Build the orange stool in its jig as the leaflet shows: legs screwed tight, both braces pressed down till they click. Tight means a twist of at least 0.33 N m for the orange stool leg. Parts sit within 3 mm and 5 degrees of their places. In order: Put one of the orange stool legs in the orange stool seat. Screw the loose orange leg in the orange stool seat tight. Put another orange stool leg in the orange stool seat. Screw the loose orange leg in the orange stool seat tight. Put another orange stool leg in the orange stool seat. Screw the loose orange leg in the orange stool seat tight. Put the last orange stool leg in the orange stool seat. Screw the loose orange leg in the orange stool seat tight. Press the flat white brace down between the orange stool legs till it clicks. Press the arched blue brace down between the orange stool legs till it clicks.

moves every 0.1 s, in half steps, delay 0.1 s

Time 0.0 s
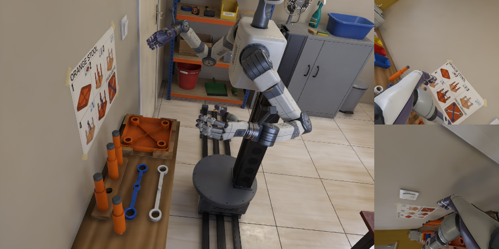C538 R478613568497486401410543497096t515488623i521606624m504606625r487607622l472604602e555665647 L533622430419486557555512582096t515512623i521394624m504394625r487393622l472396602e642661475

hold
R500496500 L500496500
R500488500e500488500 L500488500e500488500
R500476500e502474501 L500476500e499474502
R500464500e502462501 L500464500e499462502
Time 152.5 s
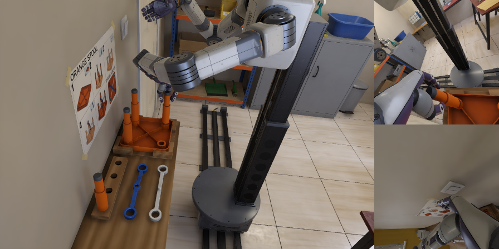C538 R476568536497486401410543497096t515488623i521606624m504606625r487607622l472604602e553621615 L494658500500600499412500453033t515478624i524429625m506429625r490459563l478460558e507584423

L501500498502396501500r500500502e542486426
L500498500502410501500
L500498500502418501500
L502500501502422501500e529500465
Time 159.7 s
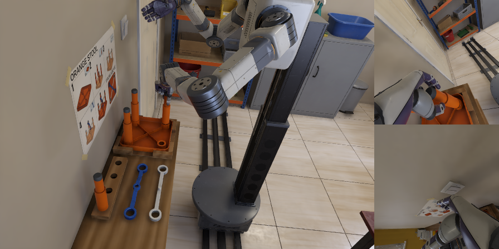C538 R476568536497486401410543497096t515488623i521606624m504606625r487607622l472604602e553621615 L494659500501600500522500402034t515478624i523428625m507429625r490459566l478461559e525589402

L498498499499398502500
L498498499499392502500
L497498501497386501500
L499500502497382501500
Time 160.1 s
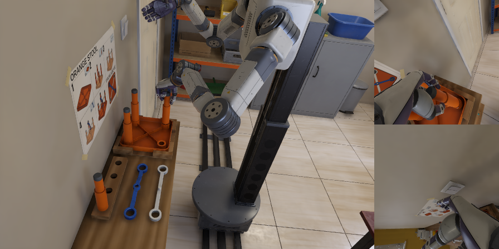C538 R476568536497486401410543497096t515488623i521606624m504606625r487607622l472604602e553621615 L494659500501600501585499448034t515478624i523428625m507429625r490459566l479461559e537609405

L500500500497382501500
L500500500497384501500e512572620
L502500501496396501500
L503498503496436501500
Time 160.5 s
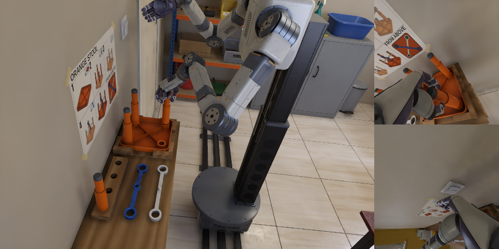C538 R476568536497486401410543497096t515488623i521606624m504606625r487607622l472604602e553621615 L494659500500600502596499527034t515478624i523428625m507429625r490459566l479461559e542626425

hold
L501500498
hold
Lt500499500i501502500m500501500
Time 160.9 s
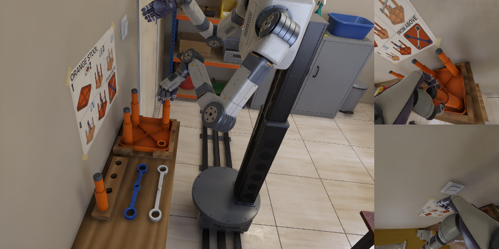C538 R476568536497486401410543497096t515488623i521606624m504606625r487607622l472604602e553621615 L494658500500600500590500545034t515478624i523428625m507429625r490459566l479461559e543630434

Lt500496500i501505500m500504500
hold
L499500502500502500500t500496500i500505500m500504500
Lt500497500i500505500m500504500
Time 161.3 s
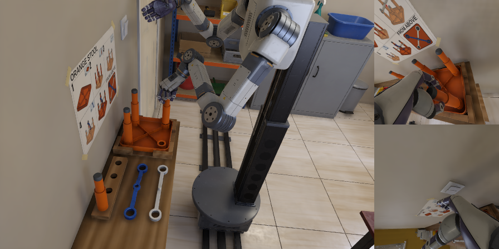C538 R476568536497486401410543497096t515488623i521606624m504606625r487607622l472604602e553621615 L494658500500600500590500544027t515474624i524433625m506432625r490459566l479461559e543630434

L500500500500504500500t500497500m500504500
L500500500500504500500t500501500i500501500m500501500
L500502500500536500500t500491498i499505499m500503499r500500499l500500499
L500502500500578500500t501482495i498509497m499506497r500500497l501500497e492458413
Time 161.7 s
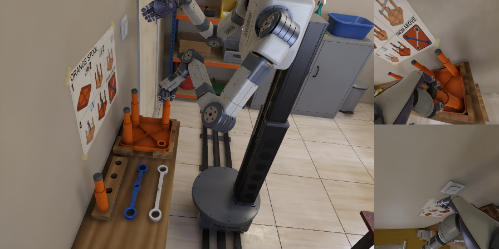C538 R476568536497486401410543497096t515488623i521606624m504606625r487607622l472604602e553621615 L494658500500600500591500540023t515473624i524435626m506435625r490459566l478461559e543630434

L501500498500608500500t501479493i498511496m499508496
L501500498503616499500t501479493i498511496m500509496r500500497l501499497
L499500497503616499500t501478493i498512496r500500497l501499497e482414399
L500500500503616499500t501478492i498513496m500509497
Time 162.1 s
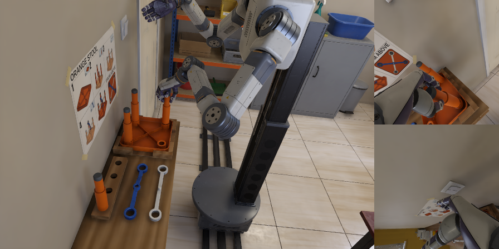C538 R476568536497486401410543497096t515488623i521606624m504606625r487607622l472604602e553621615 L494659500501600500595499468019t516470624i524436625m506436624r490460562l479461556e541619415

L500502500503612499500r500500497l500500498
L500502500503606499500t501480493i498512496l500500498
L500500500503598499500t501481494m500508497r500499497l500500498e440412484
L500500500503588499500t501482494i498511496l500499498e428404501
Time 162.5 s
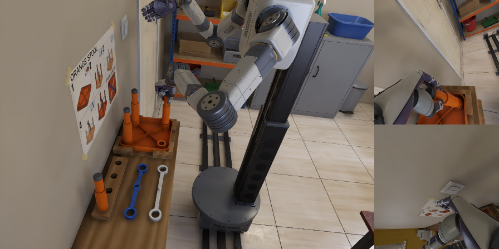C538 R476568536497486401410543497096t515488623i521606624m504606625r487607622l472604602e553621615 L494659500500600499544499410019t516470624i524436625m506436624r490460559l479460553e533601402

L498500499503580499500t501484495i499510497m500507498r500499498e436422514
L498500499500580500500t500485495m500506498
L500500500500588500500t500484495r499499499l500499499
L501500503503594499500t500485495
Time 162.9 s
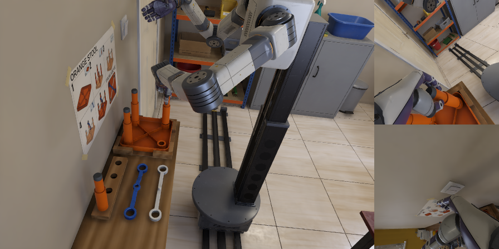C538 R476568536497486401410543497096t515488623i521606624m504606625r487607622l472604602e553621615 L494659500500600499487499401019t516470624i524436625m506436624r490459557l479459551e521587405

L501502503503602499500r499499499e456508567
L501502503500612500500t499490497i498507498m500504498r500499499
L501500503500616500500t500488496i498508497m500505498
L501500503500618500500t500484495i498510497m500506498e452494598
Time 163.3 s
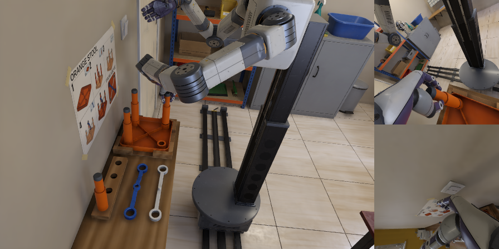C538 R476568536497486401410543497096t515488623i521606624m504606625r487607622l472604602e553621615 L494659500500600501423500436019t515471624i524436625m506436624r490457556l478458551e512588418

L502500501500616500500t500480493i499511496m500508497
L502500501498616499500t501477492i498512496m500509497e458474598
L502500501497618501500i498512496
L502500501499618502500e475474578
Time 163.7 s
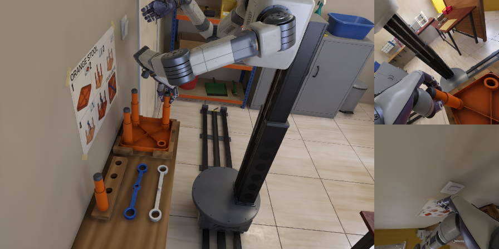C538 R476568536497486401410543497096t515488623i521606624m504606625r487607622l472604602e553621615 L494659500501600501401501513019t515471623i524437625m506437624r490457556l478458551e503586437

L502500501499616502500m500508497
L503500499499614502500t500479493i499511497m500507497
L503500499497576501500t500480493i499510497
Lt500481494m500506497
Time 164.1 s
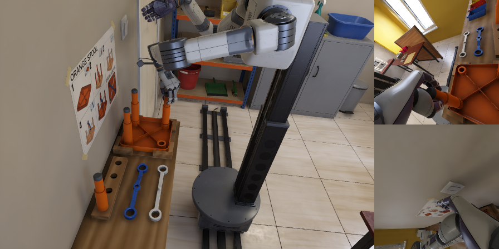C538 R476568536497486401410543497096t515488623i521606624m504606625r487607622l472604602e553621615 L494659500501600501440500580019t515471624i524437625m506437624r490457556l478458551e499581450

Lt500482494i498509497
Lt499483495m500505498
Li498508497
Lt500491498i499505499m500503499
L502500501502496501500t500499500i500501500m500501500
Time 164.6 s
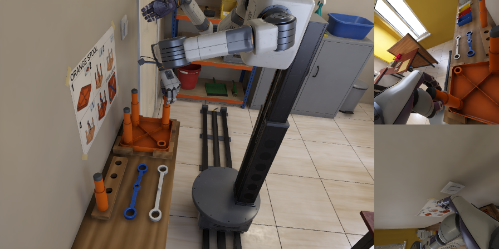C538 R476568536497486401410543497096t515488623i521606624m504606625r487607622l472604602e553621615 L494659500501600500445501583019t515471624i524437625m506437624r490457556l478458551e499580452

L502500501502474501500t500502500i500498500m500498500e501500492
L500502500499432502500t500503500i500496500m500496500
L500500500499400502500t500505500i500493500m500494500r500501502l500501501
L500502500500388500500i500494500m500495501r500502504l500501504e517524438
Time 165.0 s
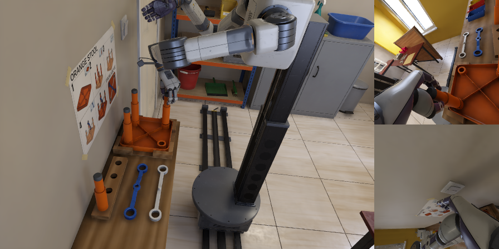C538 R476568536497486401410543497096t515488623i521606624m504606625r487607622l472604602e553621615 L494659500500600500428500569024t515474624i524434625m506435624r490457556l478458551e500581450

L498500499501384498500m501496501r500501503l501502506
L498500499501384498500t500501500r500501506e523512419
L499500497500384500500l500500502
L499500497500384500500r500501504l500500502
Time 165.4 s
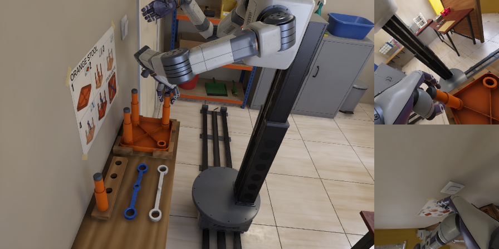C538 R476568536497486401410543497096t515488623i521606624m504606625r487607622l472604602e553621615 L494659501501600500400501505033t515478624i524429625m506430625r490459560l478460555e503585436

L501500498500384500500r500500502e547506400
L500500500501384503500r500500502l501501503
L500500500501388503500r500500502l500500502
L501498498502400501500l500500501e543488430
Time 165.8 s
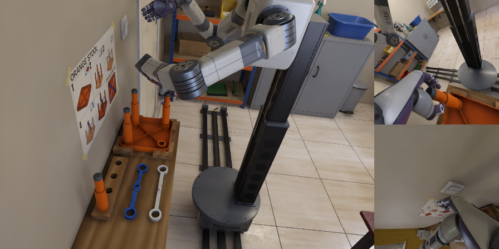C538 R476568536497486401410543497096t515488623i521606624m504606625r487607622l472604602e553621615 L494659500501600499429500430034t515478624i524429625m507429625r490460564l478461558e512586417

L501498498502410501500
L502500501502416501500
L503500503502422501500e541524465
L503498503500424500500e557562475
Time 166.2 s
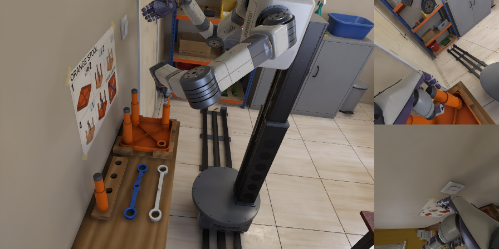C538 R476568536497486401410543497096t515488623i521606624m504606625r487607622l472604602e553621615 L494660500501600500499500400034t515478624i524429625m507429625r490460566l478461559e519584405

L504500501500418500500e574596487
L500500500499406502500e577604503
L501500498497398501500
L498498499497388501500
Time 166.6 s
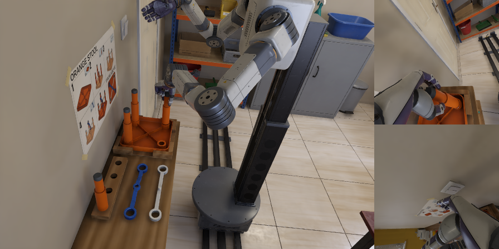C538 R476568536497486401410543497096t515488623i521606624m504606625r487607622l472604602e553621615 L494660500501600500554499416034t515478624i524429625m507429625r490460566l478461559e533600402

L497500501499384502500
L499500502499382502500
L499500502497384501500e513582610
L502500501496382499500
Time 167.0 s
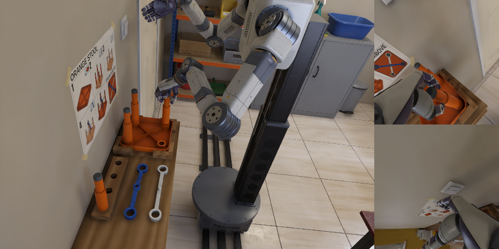C538 R476568536497486401410543497096t515488623i521606624m504606625r487607622l472604602e553621615 L494659500501600502598499481034t515478624i524429625m507429625r490460566l478461559e541619414

L502498501496402499500
L504500501496448499500
hold
hold
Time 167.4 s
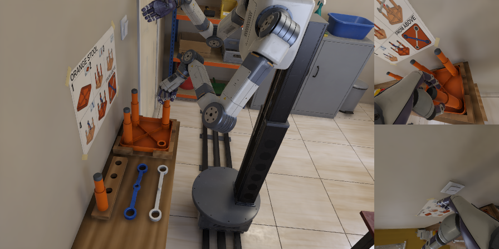C538 R476568536497486401410543497096t515488623i521606624m504606625r487607622l472604602e553621615 L494659500500600501590499544034t515478624i524429625m507429625r490460566l478461559e543630433

hold
Lt500496500i500504500m500505500
Lt500491500
L499500502500502500500t500496500i500504500m500505500
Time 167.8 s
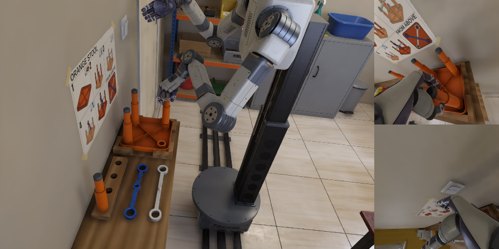C538 R476568536497486401410543497096t515488623i521606624m504606625r487607622l472604602e553621615 L494659500501600501590499544032t515477624i524429625m507430625r490460566l478461559e543630434

Lt500497500i500505500m500505500
L500500500500504500500t500502500
L500500500500510500500t500501500i500499500m500501500
L500500500500548500500t501488497i499504499m499505498r500500499l501500499e491474446
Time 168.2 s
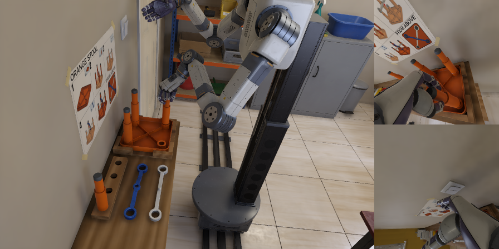C538 R476568536497486401410543497096t515488623i521606624m504606625r487607622l472604602e553621615 L494659500501600501590499543023t515473624i524435625m507436626r490460566l478461559e543630434

L500502500500590500500t502476493i498510497m499510495r500500497l501500497
L501500498502610501500t502474491i498512496m499512494
L501500498502618501500t502474491i498512496m500512495r500500497l501500497e485418389
L500500500502618501500t501477491m500511495r500500497l501500498
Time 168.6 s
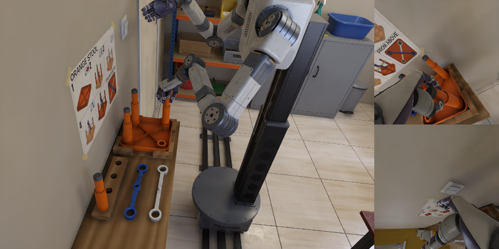C538 R476568536497486401410543497096t515488623i521606624m504606625r487607622l472604602e553621615 L494659500501600500600499492019t516470624i523435625m506437625r490460564l479461557e541621418

L500500500503614499500t500479492i499512496l501500498
L500500500503610499500t500480493i499511497m500510496r500500497l500500498
L502500501503600499500t499482494i499510497m500509496l500500498e452418473
L501500503503592499500t499483494r500499497l500500498e436410491
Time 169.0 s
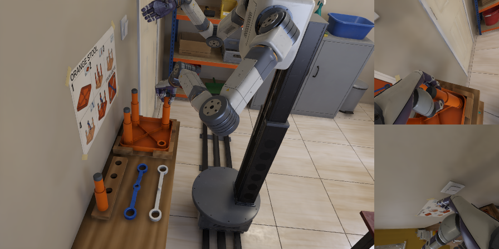C538 R476568536497486401410543497096t515488623i521606624m504606625r487607622l472604602e553621615 L494660500501600499570499429018t516470623i524435625m506437625r490460561l479461555e535604403

L502500501503586499500t500484495i499509497m500508497l500499498e425406508
L500500500503582499500i499508498r500499498e436426520
L500500500500580500500t500485496
L502500501500586500500r499499499l500499499
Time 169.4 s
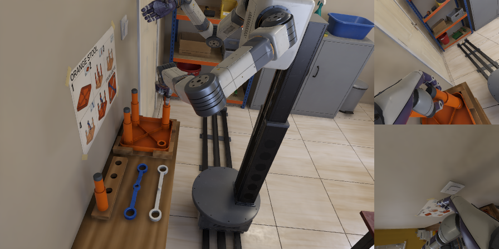C538 R476568536497486401410543497096t515488623i521606624m504606625r487607622l472604602e553621615 L494660500500600500506500400019t515470623i524435625m505437625r490459558l479460552e522587404

L502500501503592499500t500485495
L502500501503602499500
L502502501500610500500r500499499l500499500e451504583
L502500501500614500500
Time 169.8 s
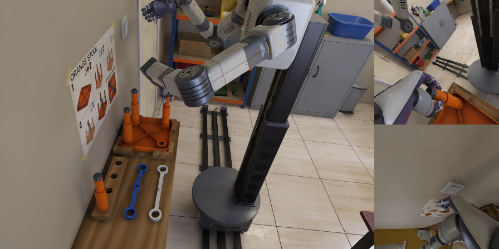C538 R476568536497486401410543497096t515488623i521606624m504606625r487607622l472604602e553621615 L494660500500600500452500412019t515470624i524435625m505437625r490458557l478459551e514588414

L502500501500618500500
L503500499500616500500t501483495i498508497r500499499e459490596
L503500499500616500500e462476593
L503500499499616502500e466468588
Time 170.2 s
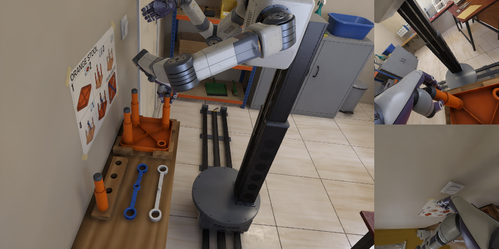C538 R476568536497486401410543497096t515488623i521606624m504606625r487607622l472604602e553621615 L494660500500600501401501485019t515471624i524436625m505438625r490457556l478458551e505587433

L503500499499616502500t500481494
L503500499499618502500i499509498
L503500499497610501500t500480494e488478555
L503500499497570501500i499509497
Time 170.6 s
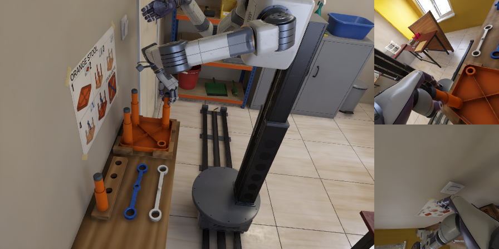C538 R476568536497486401410543497096t515488623i521606624m504606625r487607622l472604602e553621615 L494660500501600501422500563019t515471624i523436625m505438625r490457556l478458551e500582448

L503500499500528500500t500481494
hold
Lt499483494i499508497m501507497
hold
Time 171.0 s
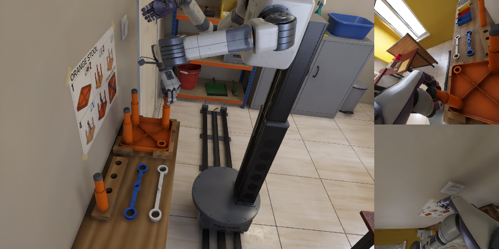C538 R476568536497486401410543497096t515488623i521606624m504606625r487607622l472604602e554621615 L494660500501600500446500584019t515471624i523436625m505438625r490457556l478458551e499579452

L502500501t499486496i499506498m500505498
L500500500500496500500t500495499i499502500m499502499
L500500500500490500500t500501500i500499500m499499500
L502500501500454500500t500503500i500497500m500497500
